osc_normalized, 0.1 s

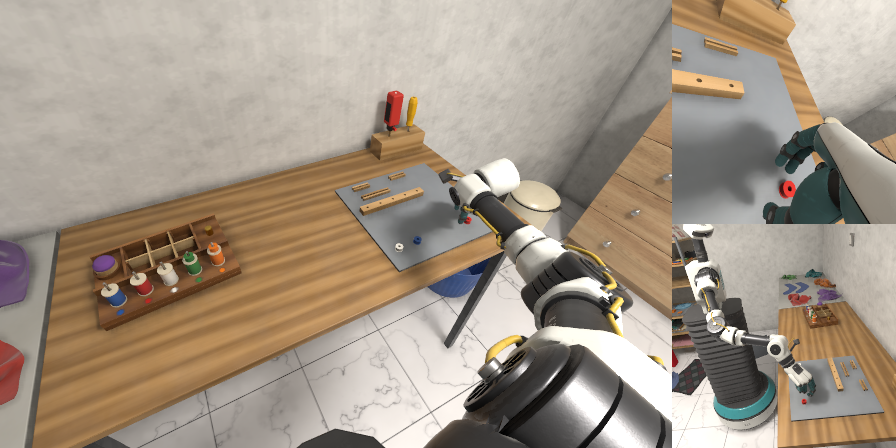R 391 -745 851, 1 1 -100, 63 -77 0, 40, tips 15 19 124, 24 74 125, 7 74 125, -10 40 66, -21 39 60. Base. Head -37 43. Camera 74 -57 1452, 56 -44 -70, -60 -80 2

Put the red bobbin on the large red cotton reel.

[-0.020, -0.053, -0.015, 0.000, 0.001, -0.030, 0.18, 0.000, 0.000, 0.000, 0.000, 0.000, 0.000, 0.000, 0.000, 0.000, 0.000, 0.000, 0.000, 0.000, 0.000, 0.000, 0.000, 0.000, 0.000, 0.000, 0.000]
